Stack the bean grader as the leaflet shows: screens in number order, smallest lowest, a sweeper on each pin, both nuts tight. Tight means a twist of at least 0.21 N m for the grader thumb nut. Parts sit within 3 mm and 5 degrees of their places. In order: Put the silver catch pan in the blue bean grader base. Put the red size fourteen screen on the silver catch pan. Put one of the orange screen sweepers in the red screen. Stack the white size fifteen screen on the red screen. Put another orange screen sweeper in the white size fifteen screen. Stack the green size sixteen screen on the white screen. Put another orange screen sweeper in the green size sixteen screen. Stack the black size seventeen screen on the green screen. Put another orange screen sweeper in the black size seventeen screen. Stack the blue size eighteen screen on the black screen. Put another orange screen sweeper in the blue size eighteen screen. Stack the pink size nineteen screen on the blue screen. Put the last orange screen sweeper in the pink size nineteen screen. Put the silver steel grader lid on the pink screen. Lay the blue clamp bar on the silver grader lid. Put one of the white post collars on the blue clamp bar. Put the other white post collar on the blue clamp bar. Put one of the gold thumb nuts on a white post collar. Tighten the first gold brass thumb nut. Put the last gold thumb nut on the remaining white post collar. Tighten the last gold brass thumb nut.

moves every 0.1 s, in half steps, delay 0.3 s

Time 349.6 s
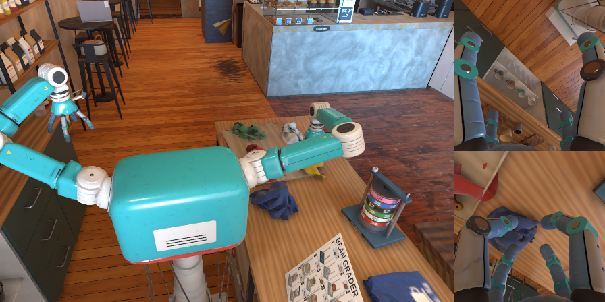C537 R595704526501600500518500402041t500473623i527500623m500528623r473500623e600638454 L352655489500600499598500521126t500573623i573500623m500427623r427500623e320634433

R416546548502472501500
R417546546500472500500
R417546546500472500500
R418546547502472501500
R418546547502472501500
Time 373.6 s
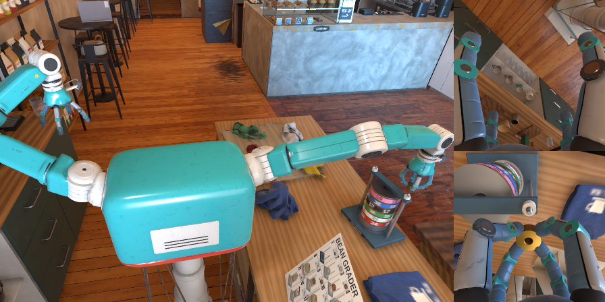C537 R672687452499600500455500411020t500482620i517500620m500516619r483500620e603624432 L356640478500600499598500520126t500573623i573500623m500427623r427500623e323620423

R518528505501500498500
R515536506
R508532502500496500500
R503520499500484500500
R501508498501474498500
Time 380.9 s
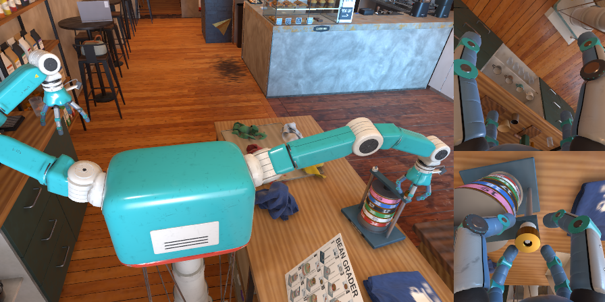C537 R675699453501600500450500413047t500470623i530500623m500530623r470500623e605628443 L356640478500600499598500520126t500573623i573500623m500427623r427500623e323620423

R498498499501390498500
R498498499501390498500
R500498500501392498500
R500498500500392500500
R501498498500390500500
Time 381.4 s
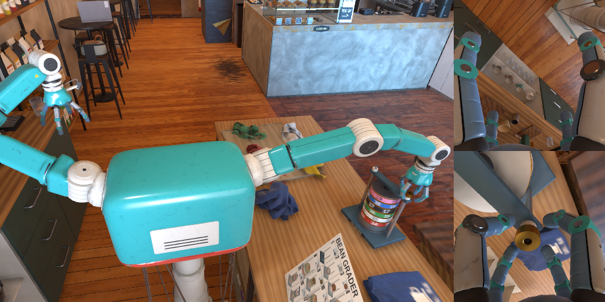C537 R675699453500600500550500413047t500470623i530500623m500530623r470500623e605628442 L356640478500600499598500520126t500573623i573500623m500427623r427500623e323620423

R500498500502390501500
R500496500502416501500
R501496503500460500500
R499496502
hold
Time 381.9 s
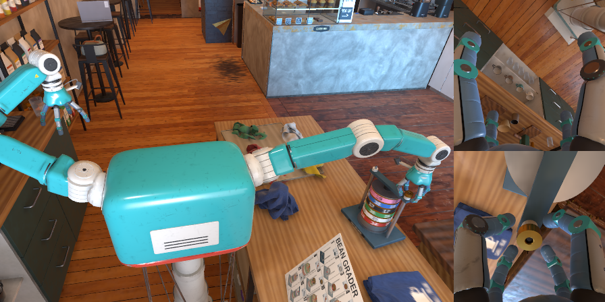C537 R675699453500600500600500496047t500470623i530500623m500530623r470500623e605629442 L356640478500600499598500520126t500573623i573500623m500427623r427500623e323620423

R500498500
R500498500
hold
hold
Rt500508500i492500500m500492500r508500500
Rt500512500i489500500m500488500r512500500
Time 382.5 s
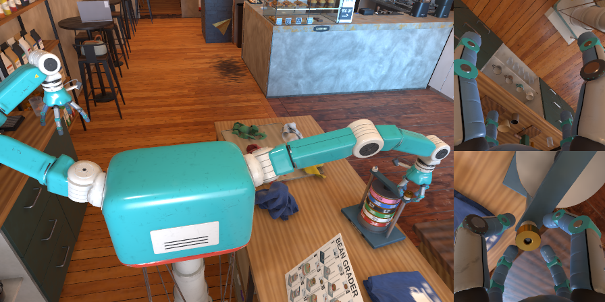C537 R675698453500600500600500506047t500470623i530500623m500530623r470500623e605629442 L356640478500600499598500520126t500573623i573500623m500427623r427500623e323620423

Rt500512500i489500500m500488500r512500500
Rt500503499i495500499m500494498r506500498
Rt500513494i481500491m500481490r519500490
Rt500522486i470500479m500470479r531500478
Rt500524484i468500477m500469477r533500476
Rt500521487i472500481m500473482r529500480
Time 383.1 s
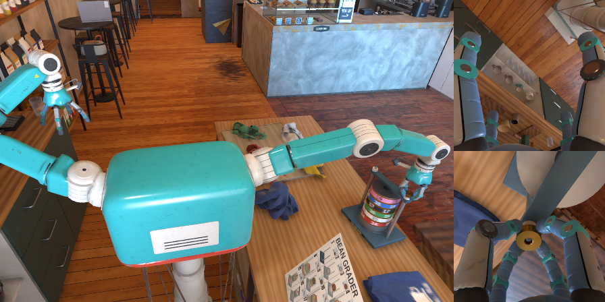C537 R675698453500600500600500506025t500480623i519500623m500518623r481500623e605629442 L356640478500600499598500520126t500573623i573500623m500427623r427500623e323620423

R500496500r529500481
R500498500
R500500500500524500500
R500500500500568500500
R500500500500596500500
R500500500500604500500
R500500500499606502500
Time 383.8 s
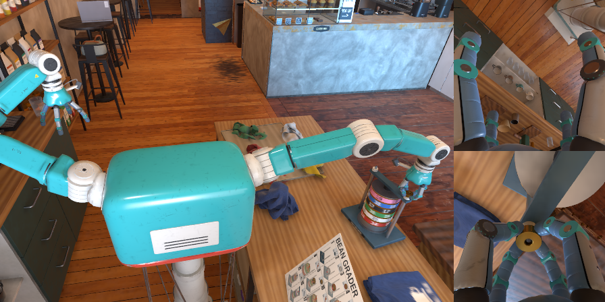C537 R674699453500600500600500499021t500482622i517500621m500516621r483500622e605629442 L356640478500600499598500520126t500573623i573500623m500427623r427500623e323620423

R502500501499608502500
R502500501499608502500
R502500501500606500500t500523485i469500478m500469478r532500477
R502500501498606499500t500526483i466500474m500466474r535500472
R502500501499606502500t500528479i464500469m500463469r538500467
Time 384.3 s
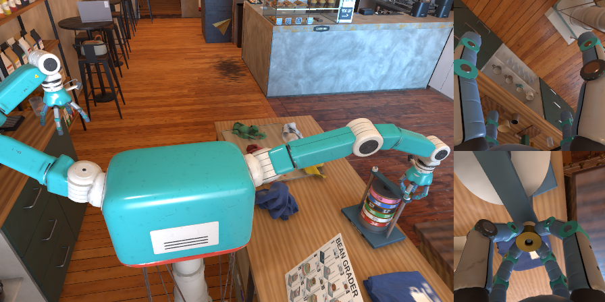C537 R674699453500600500555500417021t500482622i517500621m500516621r483500622e605629443 L356640478500600499598500520126t500573623i573500623m500427623r427500623e323620423

R502500501499606502500
R502500501498608499500t500528480
R502498501498608499500
R502498501500606500500
R502500501499606502500
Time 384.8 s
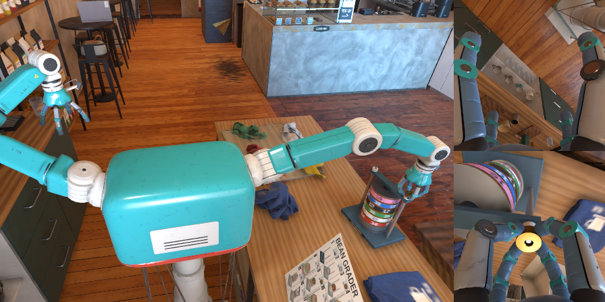C537 R674699453500600500459500409020t500483621i516500621m500516621r483500621e605628445 L356640478500600499598500520126t500573623i573500623m500427623r427500623e323620423

R502498501499606502500
R503498499497606501500
R503498499498606499500
R503498499500606500500
R503498499500606500500
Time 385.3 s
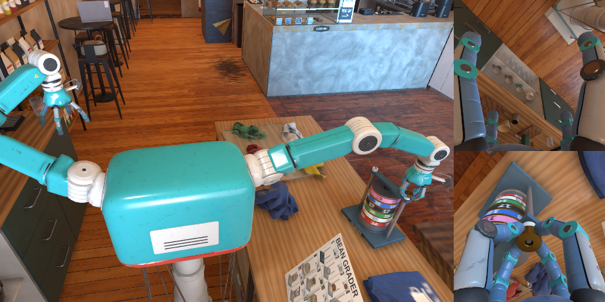C537 R674699453500600500401500487020t500483621i517500621m500516621r483500621e605628445 L356640478500600499598500520126t500573623i573500623m500427623r427500623e323620423

R503498499497608501500
R503498499499608502500
R503498499499606502500
R503498499499606502500
R503498499499606502500
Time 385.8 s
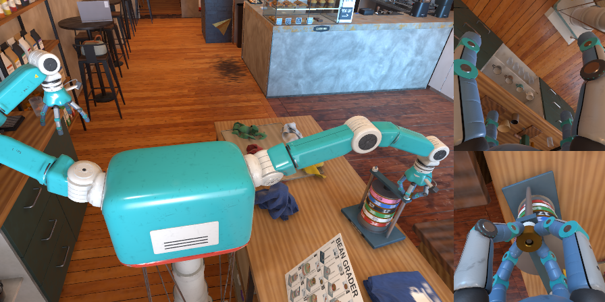C537 R674699453500600500436500577020t500483621i517500621m500516621r483500621e604628446 L356640478500600499598500520126t500573623i573500623m500427623r427500623e323620423

R503498499497606501500
R501498498497608501500
R501498498500608500500
R501498498500606500500t500525483i466500473m500466473r535500472
R501498498499606502500t500521487i471499480m500471480r530499479
